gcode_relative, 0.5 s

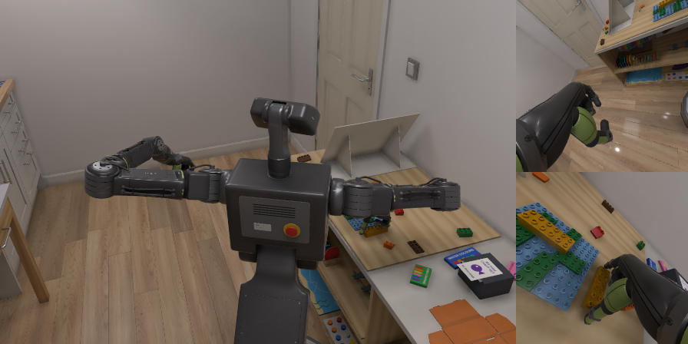R 366 -300 31, 0 0 -100, 55 -84 0, 72, tips 15 -12 123, 15 106 124, 6 43 74, -10 40 66, -22 39 60. L 279 424 231, 1 0 -100, -92 39 -1, 18, tips 17 -24 106, 17 -70 108, 7 -44 74, -10 -40 66, -21 -39 59. Base. Camera -1010 -209 1118, 82 22 -52, 23 -97 -5

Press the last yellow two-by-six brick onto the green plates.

T1 G91 G1 X-0.2 Y-0.2 Z-0.6 A0.0 B0.0 C0.0 S64.9
T1 M100 (thumb) -0.1 4.0 0.9
T1 M100 (index) -0.1 -5.0 0.9
T2 G91 G1 X0.0 Y0.0 Z0.0 A0.0 B0.0 C0.0 S17.9
